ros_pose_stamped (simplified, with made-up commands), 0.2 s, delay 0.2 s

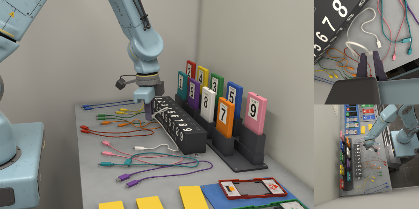R 483 109 899, 9 -4 -100, -50 -87 -1, 14. Base. Camera 254 -732 1212, 27 91 -31, 96 -27 3
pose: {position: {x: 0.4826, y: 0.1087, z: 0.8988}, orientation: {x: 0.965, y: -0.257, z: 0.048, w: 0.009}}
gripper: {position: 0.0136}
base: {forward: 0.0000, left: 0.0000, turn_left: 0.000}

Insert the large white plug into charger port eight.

pose: {position: {x: 0.5179, y: 0.1013, z: 0.9216}, orientation: {x: 0.970, y: -0.172, z: 0.169, w: 0.027}}
gripper: {position: 0.0001}
